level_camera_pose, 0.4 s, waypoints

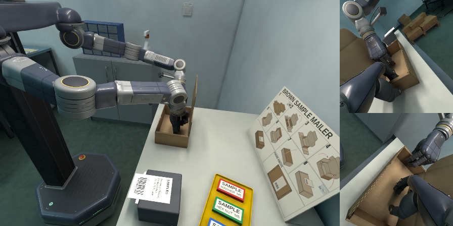R 58 493 580, 9 97 -24, 16 23 96, 39, tips 15 21 124, 23 79 126, 7 72 125, -10 40 66, -21 39 59. L 58 485 736, 2 99 -14, 3 14 99, 5, tips 16 -34 124, 23 -53 125, 6 -56 124, -11 -43 56, -22 -42 51. Base. Camera 1319, 3 56 83, 100 -6 0
R514623395509597476516523596039t500500500i500500500m500500500r500500500l500500500 L515621434502599486503514599005t500500500i500500500m500500500r500500500l500500500 B500500500

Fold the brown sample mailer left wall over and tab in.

R515623395510596474516524596036i500493500m500501501l499500500 L515622434501599485502515599000t502484495i499506498m500505498r501500500l501501501
